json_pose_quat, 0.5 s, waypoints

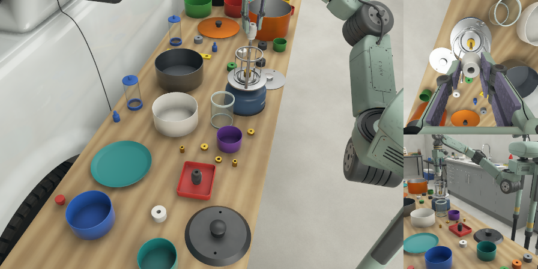R 746 -155 318, 0 0 -100, 51 86 0, 30. Base. Camera 108 636 847, 52 -47 -71, -67 -74 -1
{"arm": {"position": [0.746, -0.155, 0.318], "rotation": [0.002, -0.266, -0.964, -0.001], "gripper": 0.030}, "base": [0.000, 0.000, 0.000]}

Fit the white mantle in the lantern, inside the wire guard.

{"arm": {"position": [0.746, -0.155, 0.244], "rotation": [-0.001, -0.266, -0.964, 0.001], "gripper": 0.027}}
